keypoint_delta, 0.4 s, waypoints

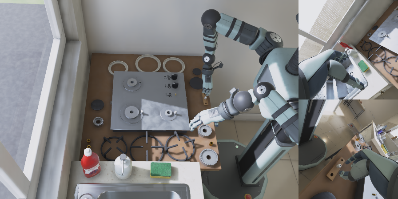R 416 1370 1040, 0 100 0, 3 0 -100, 15, tips 12 20 104, 12 59 106, 6 36 62, -8 34 55. L 275 992 594, 0 100 0, 100 0 3, 81, tips 13 10 103, 18 -89 104, 3 -89 105, -11 -90 102. Base. Camera 1429, 5 81 58, 100 -6 0

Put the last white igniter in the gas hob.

R501515492501500502501499493t500500500i500500500m500500500r500500500 L501500499500500501500500501 B500500500
